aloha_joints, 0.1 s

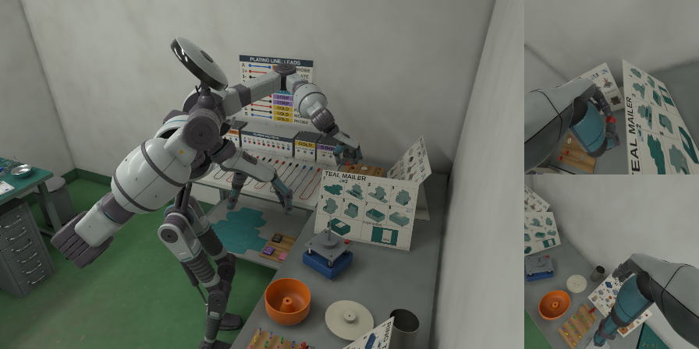R joints 123 111 -63 123 100 -92 14, 348 -579 574, 0 0 -100, 100 0 0, 119, tips 21 -14 152, 30 130 154, 6 130 155. L joints 117 52 -106 123 52 -74 86, 663 162 293, 3 0 -100, -99 -12 -3, 4, tips 25 -41 133, 27 -73 135, 9 -56 78. Torso joints 524. Base. Camera 460 -1360 1127, -11 86 -51, 99 11 -3
[2.043, 0.905, -1.845, 2.147, 0.913, -1.296, 1.508, 0.03, 0.025, -0.041, 0.133, 0.027, -0.073, 0.135, 0.009, -0.056, 0.078, 2.148, 1.936, -1.100, 2.139, 1.751, -1.613, 0.237, 1.00, 0.021, -0.014, 0.152, 0.030, 0.130, 0.154, 0.006, 0.130, 0.155, 0.524, 0.000, 0.000, 0.000]

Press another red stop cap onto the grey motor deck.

[2.048, 0.839, -1.834, 2.197, 0.917, -1.300, 1.518, 0.00, 0.027, -0.049, 0.130, 0.029, -0.064, 0.131, 0.009, -0.056, 0.078, 2.149, 1.937, -1.098, 2.138, 1.752, -1.613, 0.236, 1.00, 0.021, -0.014, 0.152, 0.030, 0.130, 0.154, 0.006, 0.130, 0.155, 0.523, 0.000, 0.000, 0.000]
